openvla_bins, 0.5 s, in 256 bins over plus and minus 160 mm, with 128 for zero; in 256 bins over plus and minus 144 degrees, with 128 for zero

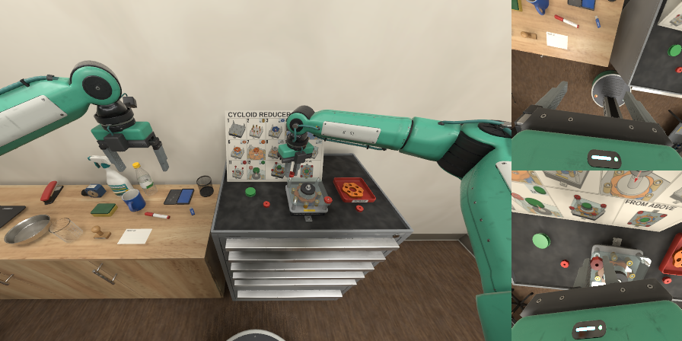R 134 9 644, -1 77 64, 95 -19 24, 23. L -310 -12 469, 0 77 64, 100 -1 1, 110. Base. Camera 531, 0 -76 -65

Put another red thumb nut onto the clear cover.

128 134 134 128 128 128 28 128 128 128 128 128 128 255 128 128 128
